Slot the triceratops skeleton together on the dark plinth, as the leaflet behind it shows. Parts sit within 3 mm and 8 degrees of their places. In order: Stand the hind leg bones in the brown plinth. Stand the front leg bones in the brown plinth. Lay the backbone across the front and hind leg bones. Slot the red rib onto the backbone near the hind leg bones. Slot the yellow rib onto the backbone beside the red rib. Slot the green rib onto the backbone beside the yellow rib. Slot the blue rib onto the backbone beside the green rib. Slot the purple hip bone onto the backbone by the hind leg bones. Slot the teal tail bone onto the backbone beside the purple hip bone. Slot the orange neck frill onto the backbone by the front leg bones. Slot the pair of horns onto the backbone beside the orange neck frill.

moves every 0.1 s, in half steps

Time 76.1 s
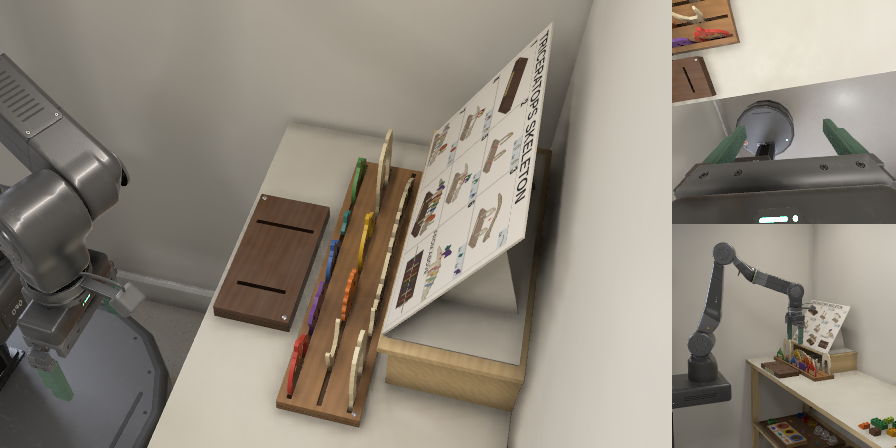C549 R427704376500600500468500405110e375604440

R498498501500500500460
R508500512500504500460
R519502528500510500460
R535506549500516500500
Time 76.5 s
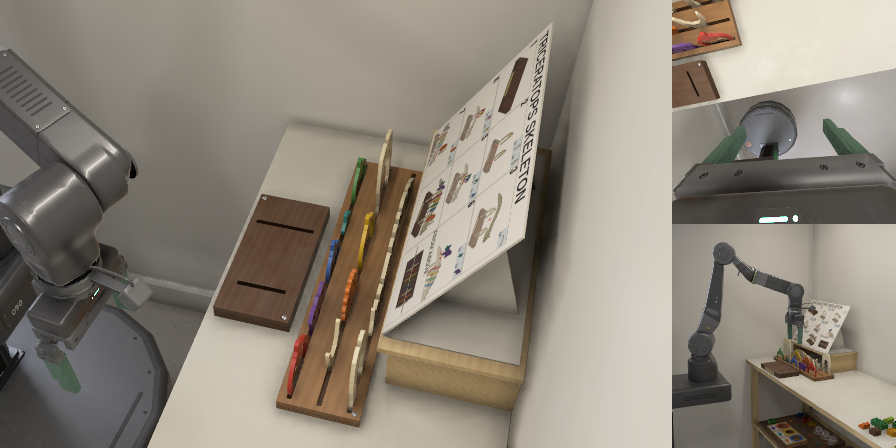C549 R430705380500600500464500407104e375604441

R549506568500524500500
R561508582500528500460
R566508588500530500460
R568510590502532499472
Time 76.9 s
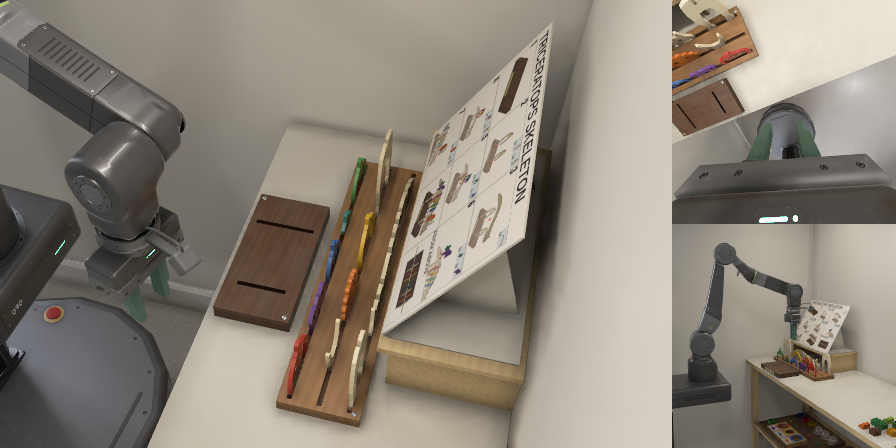C549 R444707397499600500445499416025e378604445

R568510590502534499500
R569510591502534499500
R569508591500532497500
R569508591500532497500
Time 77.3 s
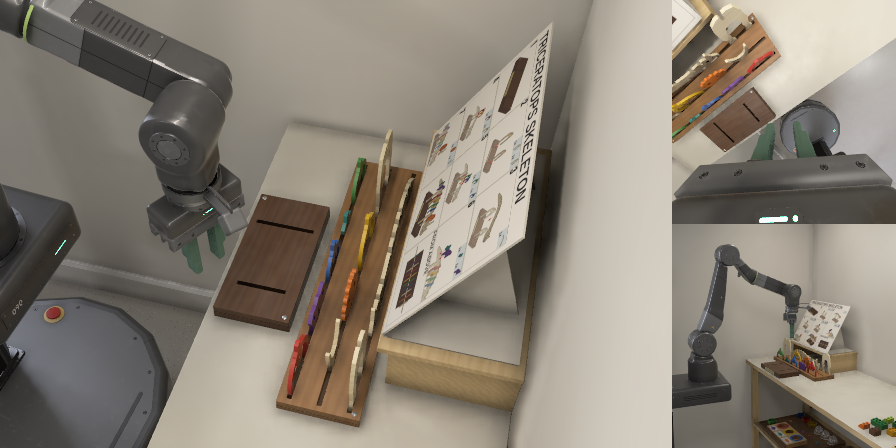C549 R459709416500600499427500432025e385605450

R566510591500532500500
R569510591500532500500
R568510590502534499500
R568510590502534499500
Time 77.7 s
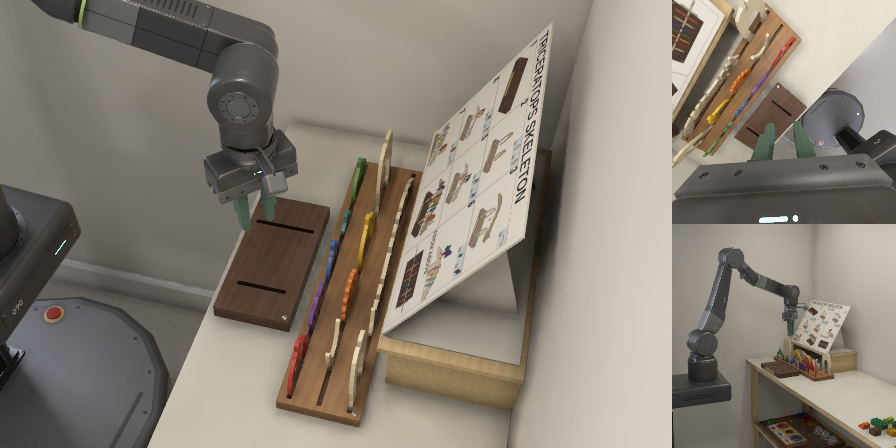C549 R474711435500600499412499452025e394608456

R568508590502532499500
R568508590502532499500
R568510590502532499500
R568510590502532499500
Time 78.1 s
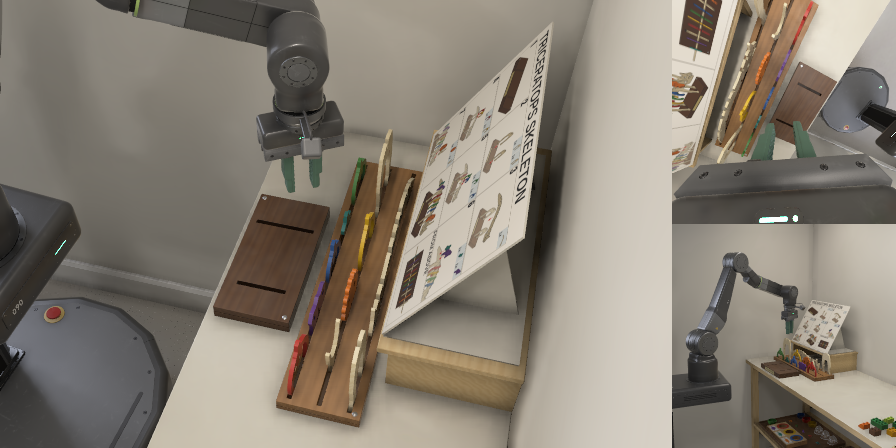C549 R489713454500600500403499474025e405614462

R568510590502532499500
R565508589502534499500
R565508589500534500500
R566508588499532498500
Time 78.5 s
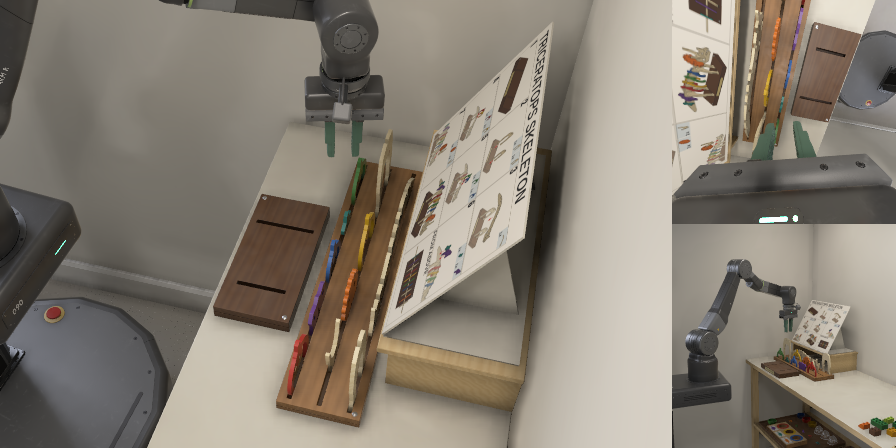C549 R504716473499600499400499499025e416622471

R568510590500532497500
R563508583502530499500
R557508575502528499500
R544508557502522499500
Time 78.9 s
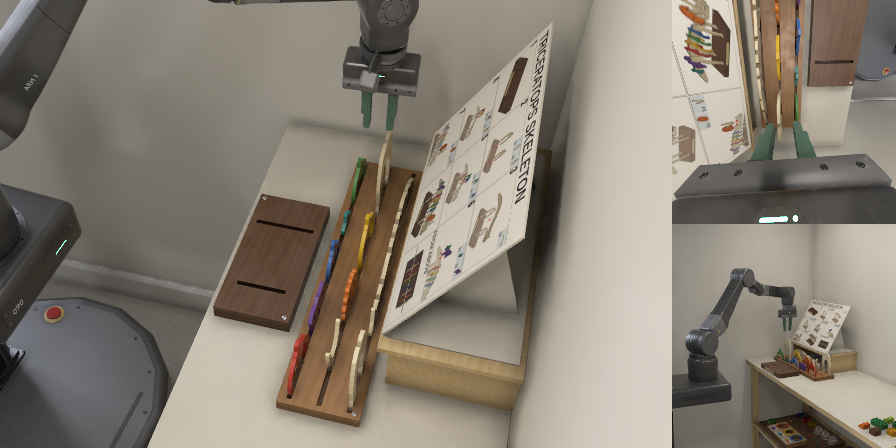C549 R518718490500600499402500520025e427633480

R527508537502514499500
R513506518502508499500
hold
hold
hold
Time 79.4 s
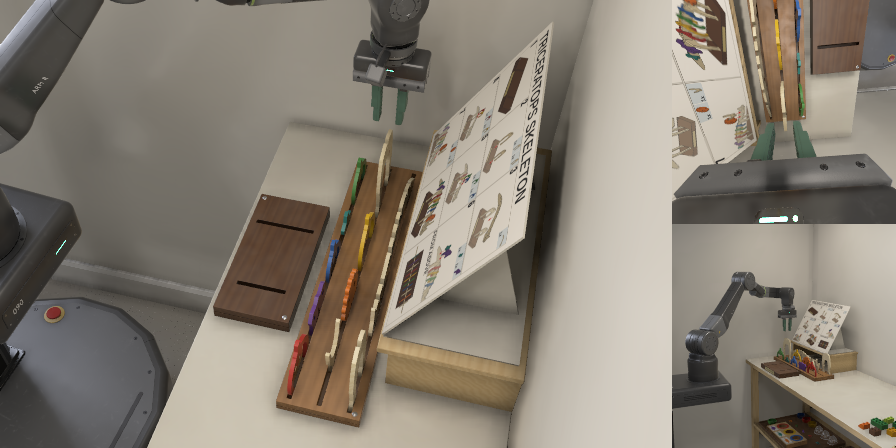C549 R521719494500600500403500525025e431638483

hold
hold
R496496498
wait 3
R497520497
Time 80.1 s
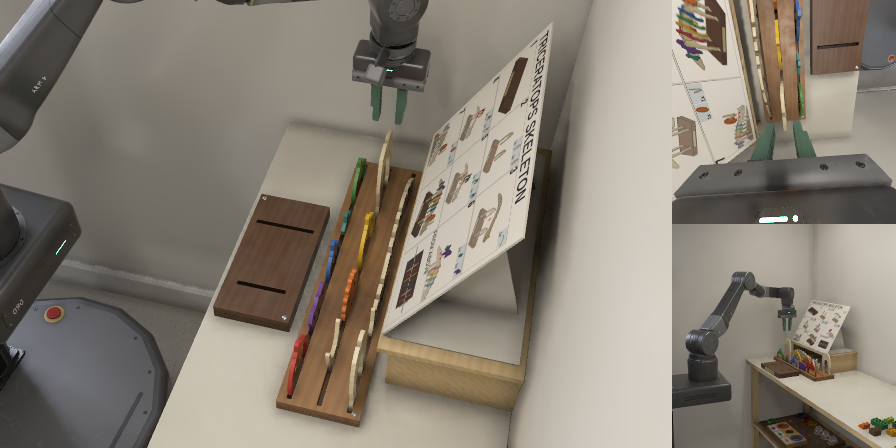C549 R520719494500600500403500525025e431638483

R497542497
R497550497
R497544497
R497538497
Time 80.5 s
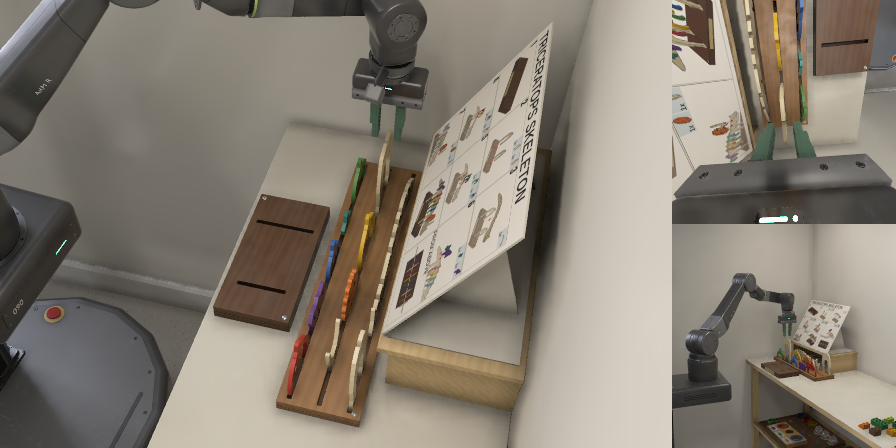C549 R520727494500600500403500525025e433640484

R499532498
R499530498
R497530497
R496522498
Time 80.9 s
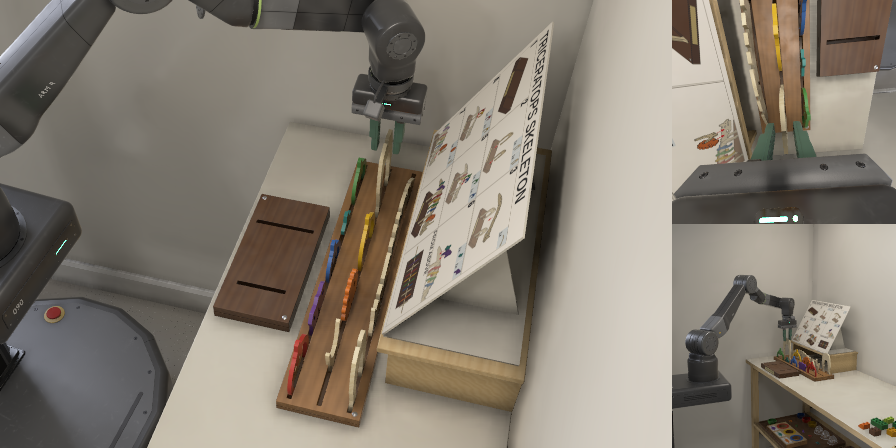C549 R520736493500600500403500525025e434643484

R497512500
R497504500
hold
R499498498500500500474
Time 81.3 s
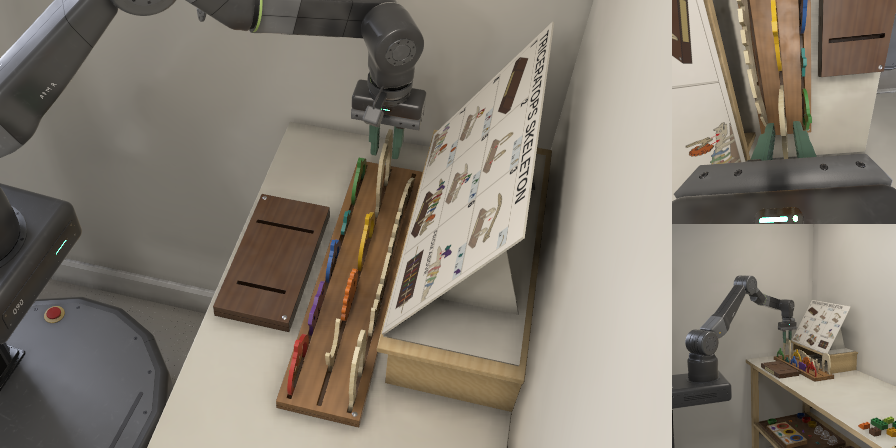C549 R520738493500600500403500525025e435643484

hold
hold
hold
hold
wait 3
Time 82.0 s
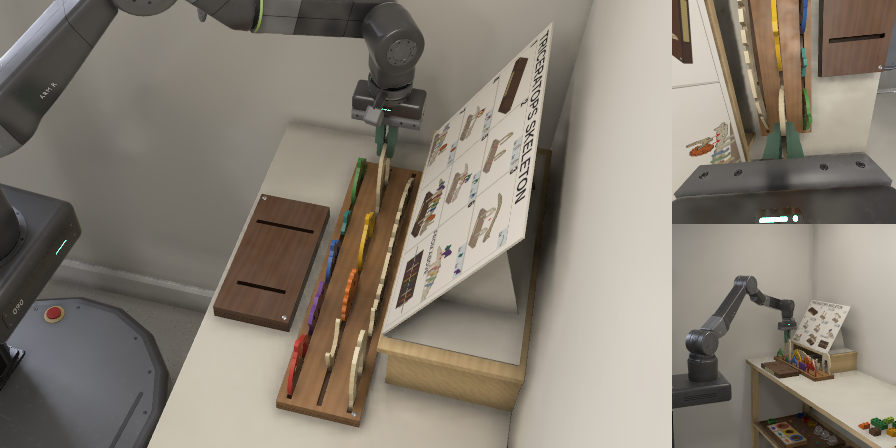C549 R520738493500600500403500525005e435643484

R497480500
R497456500
R497428500
R497412500
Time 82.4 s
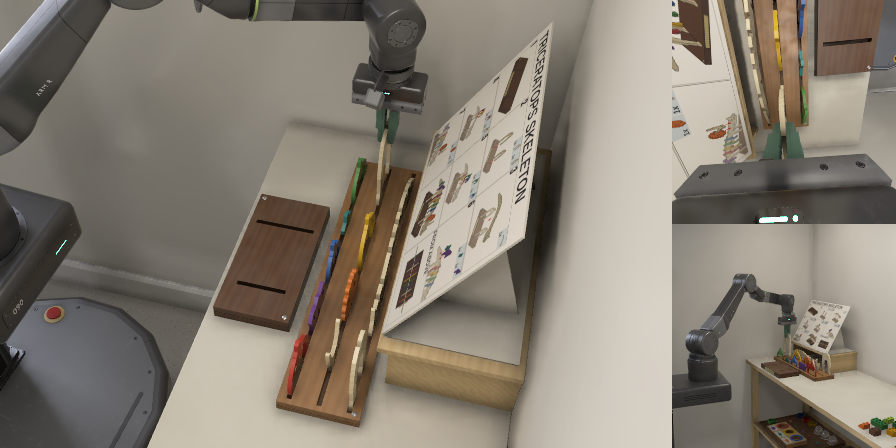C549 R520727493500600500403500525005e433641484

R496410498
R495418497500496500500
R488440492498488501500
R479462489500480500500
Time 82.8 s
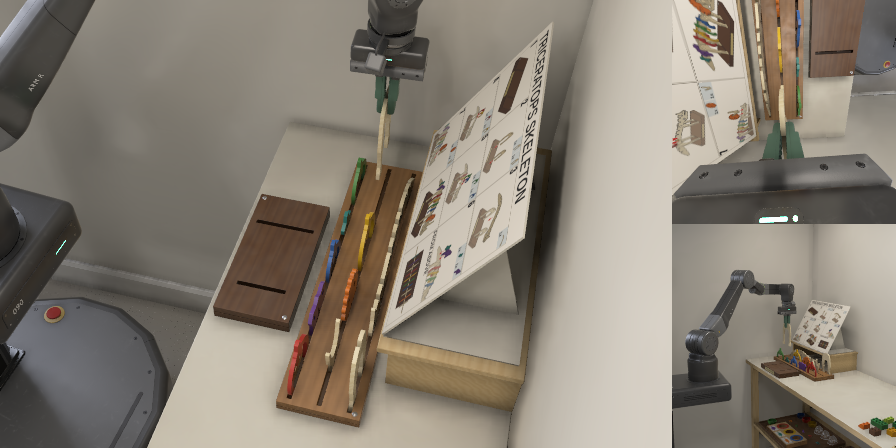C549 R519713493500600500402500519005e429636482

R468486485500470500500
R460502482500462500500
R449516475500450500500
R441526469500440500500
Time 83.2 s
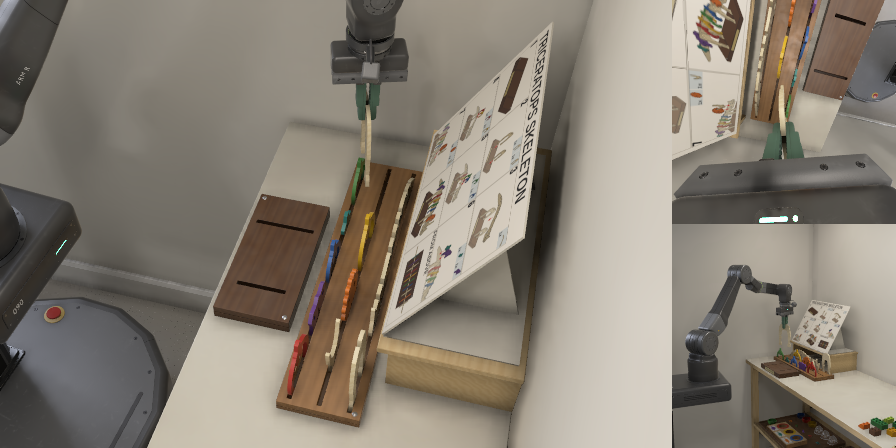C549 R512713489500600500400500493005e423629480

R436530466500432500500
R433532466500430500500
R430532466500430500500
R430532466500428500500
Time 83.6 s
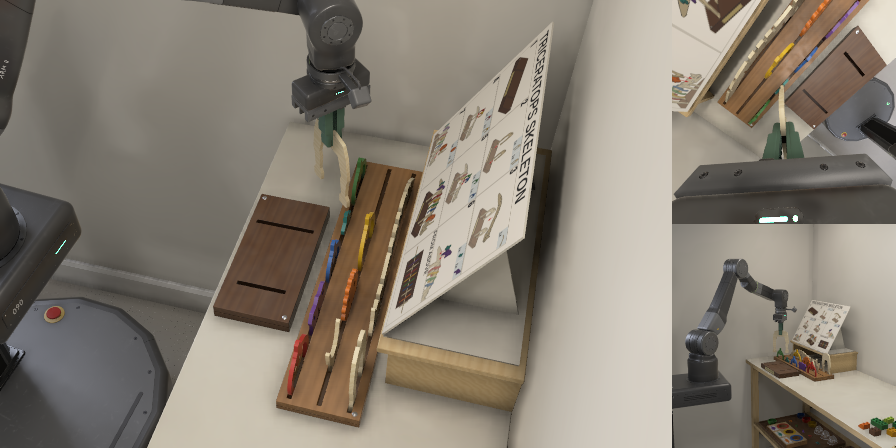C549 R496722482500600500420500440005e414621476

R430532466498428501500
R433532466498430501500
R438530469500436500500
R444526472500442500500
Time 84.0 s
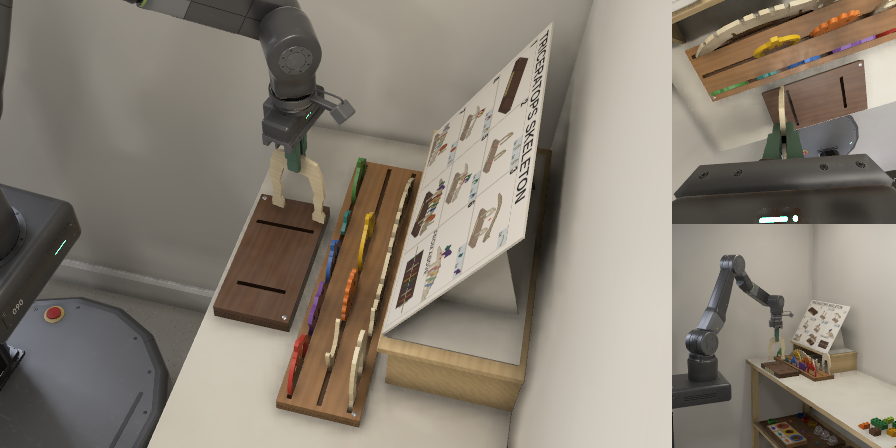C549 R484728476500600500453500412005e407616473

R457522479500458500500
R473516487500472500500
R486508493
R496502498500496500500
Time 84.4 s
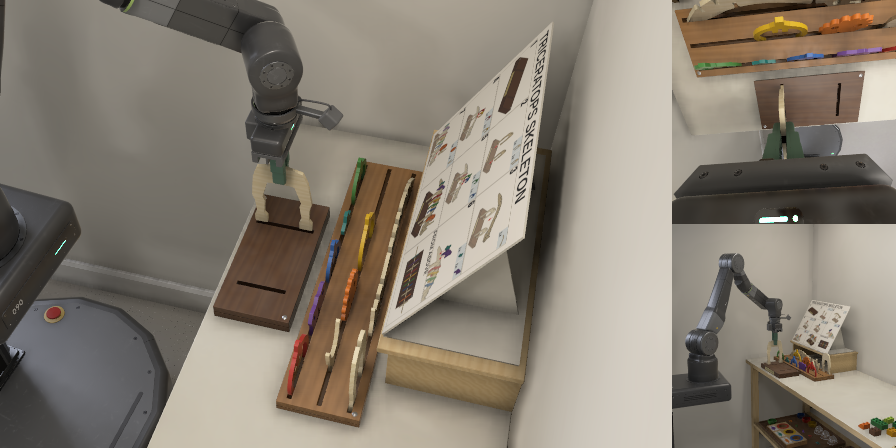C549 R478732473500600500475500403005e405615472

R497498500
R497498500
hold
R500502500
R500506500
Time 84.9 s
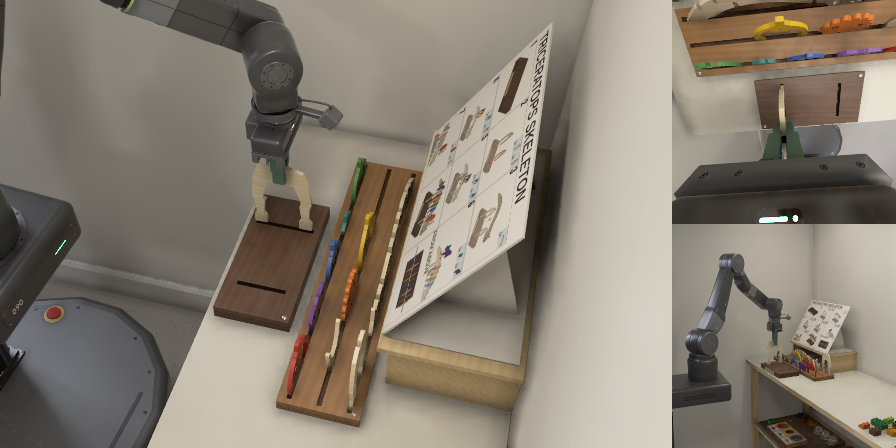C549 R478732473500600500475500403005e405615472

R500508500
R499510498
R497512500
R496512498
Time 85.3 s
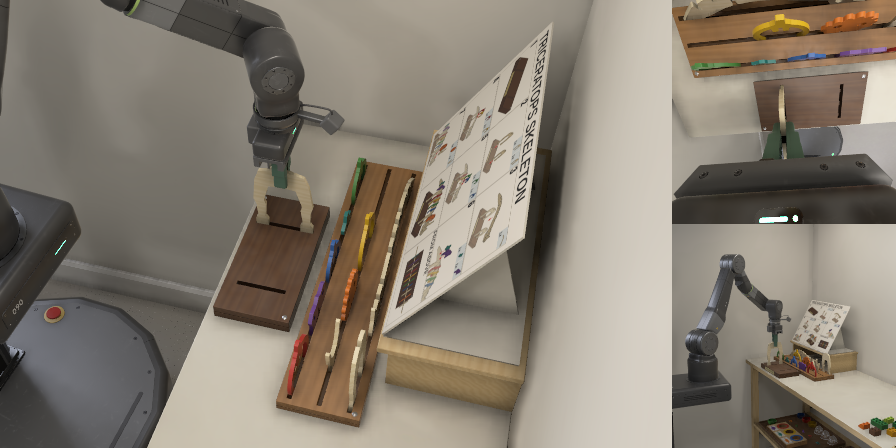C549 R478734473500600500475500403005e407616472

R497512500
R497514500
R497512500
R497508500
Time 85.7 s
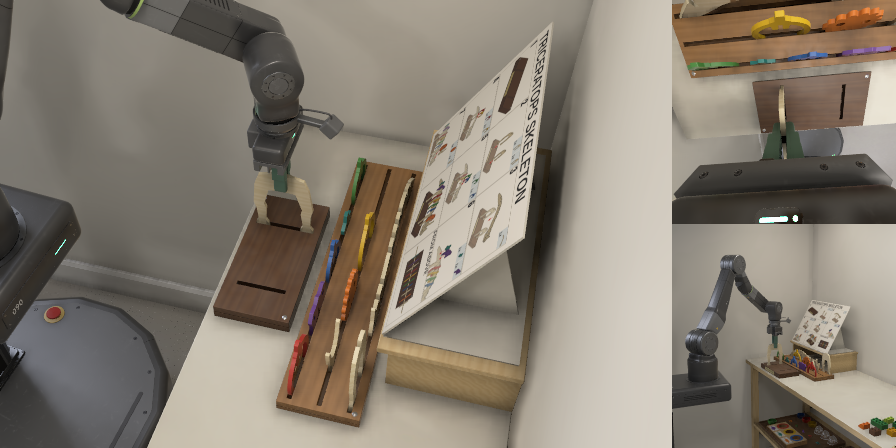C549 R478737473500600500475500403005e408617473

hold
hold
R496504498501500502510
hold
hold
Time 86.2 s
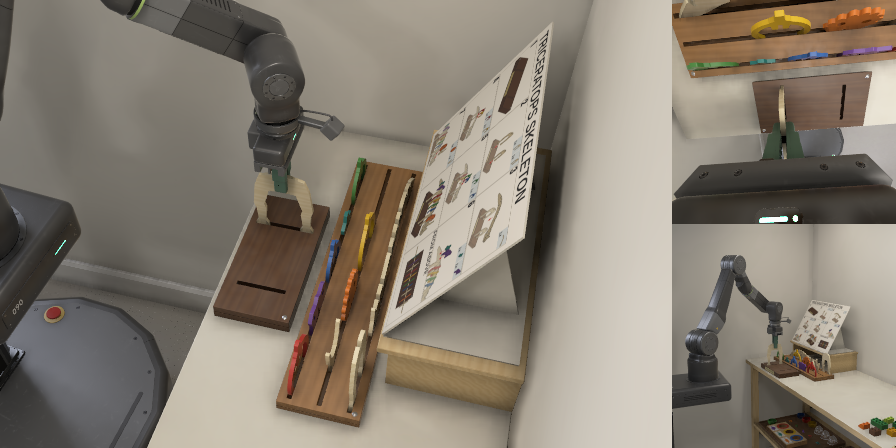C549 R478737473500600500475500403005e408617473

R497504500
hold
hold
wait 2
R497474500499500498500
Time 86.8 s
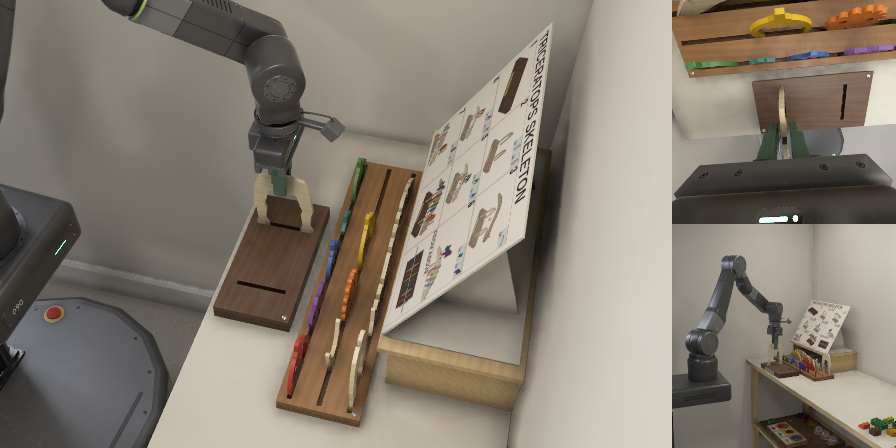C549 R478737473500600500475500403015e409617473

R496452498
R499440496499502498500
R502444490500504500500
R505454482500510500500
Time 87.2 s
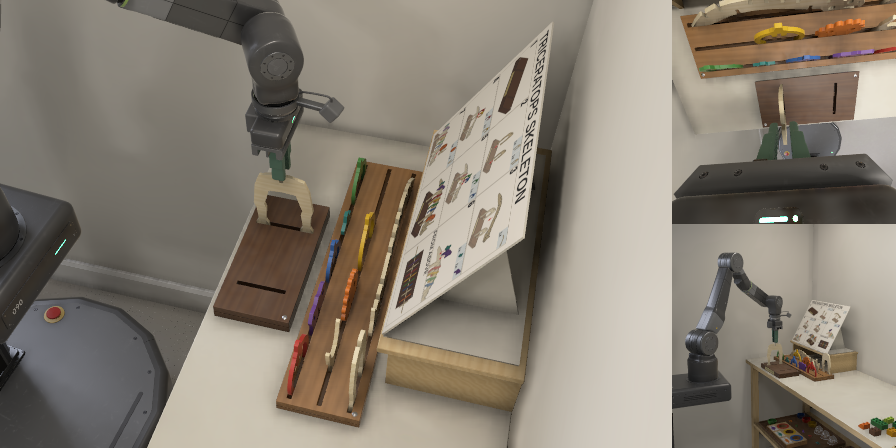C549 R478727472500600499474500404015e403613471

R509464471500518500500
R514478456500526500500
R519490443500532500500
R526502429500542500500
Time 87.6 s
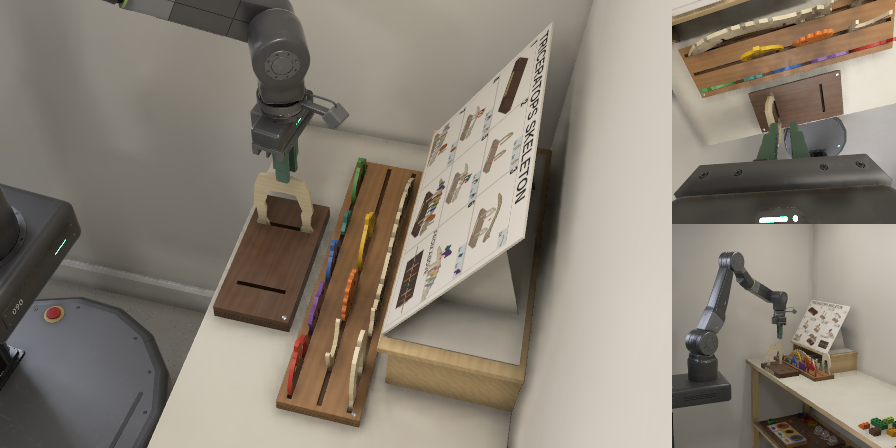C549 R481722463500600499457500410015e403613467

R532508416500550500500
R536512405500558500500
R536514399500560500500
R538514398499562498500
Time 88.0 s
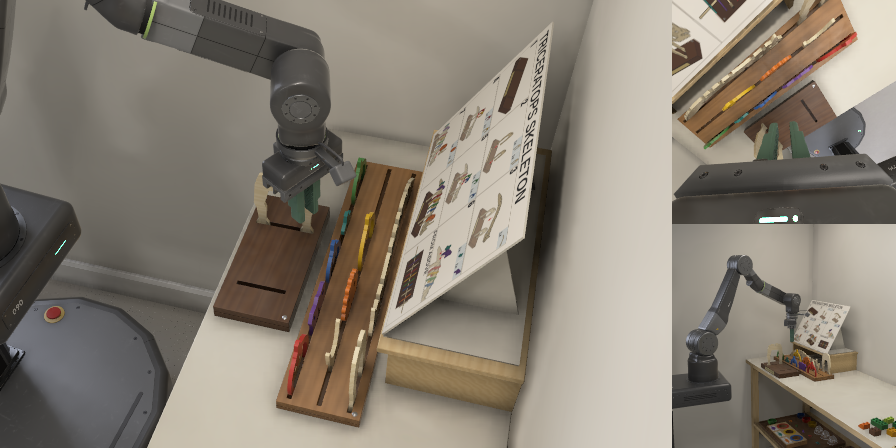C549 R489724444500600500425500434015e411617459

R538514398499562498500
R539514399500562500500
R539514399500560500500
R538514398499560498500
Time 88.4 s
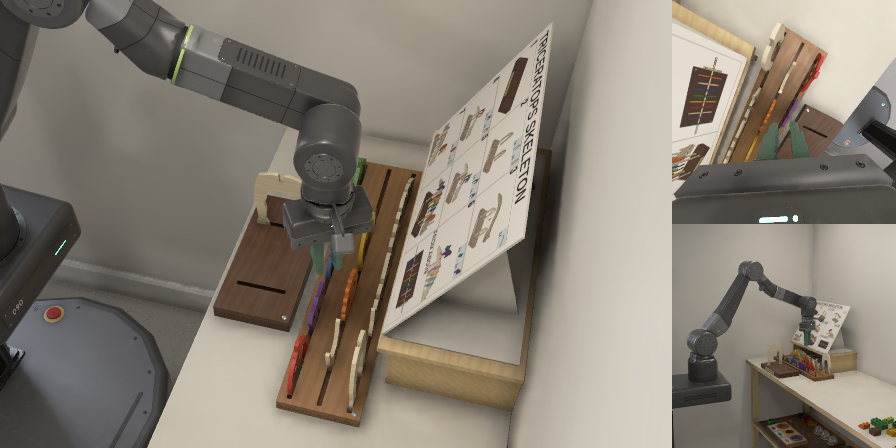C549 R498727422499600500403499475015e421625449

R536512399499560498500
R534512409499556498500
R529512421499548498500
R521510445499534498500
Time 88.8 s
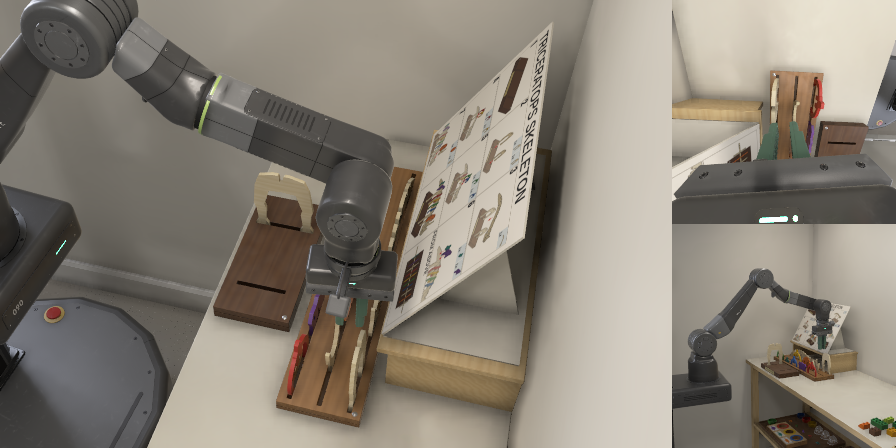C549 R505730402500600500401500515015e428634439

R511510467500520500500
R505504488500510500500
R502502496
hold
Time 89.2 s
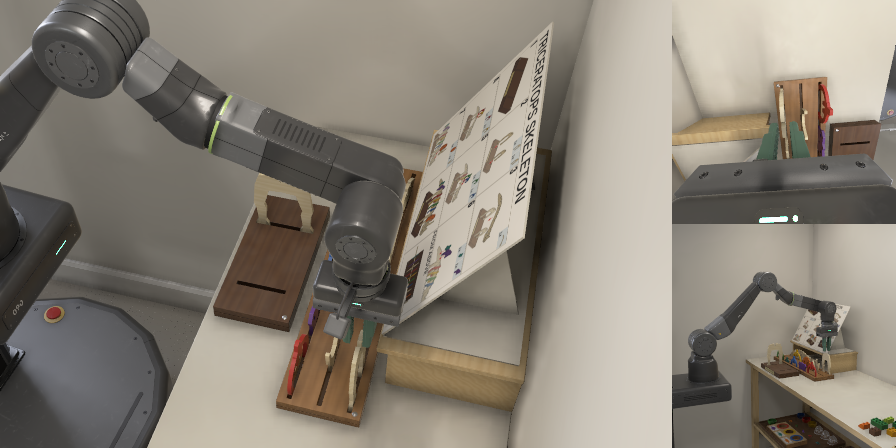C549 R507732398500600500403500526015e431637437

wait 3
R497498503
hold
hold
R498498501
hold
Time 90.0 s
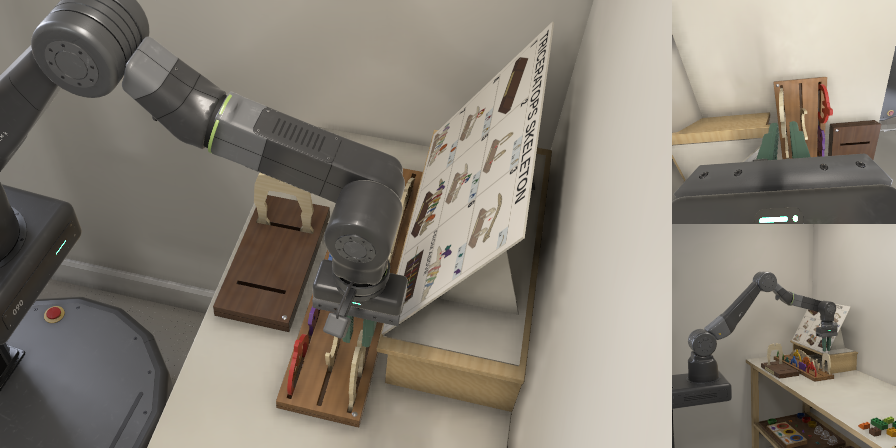C549 R507732398500600500403500525015e430637437

hold
R498514501
R500530500499500498500
R500540500
R498538501
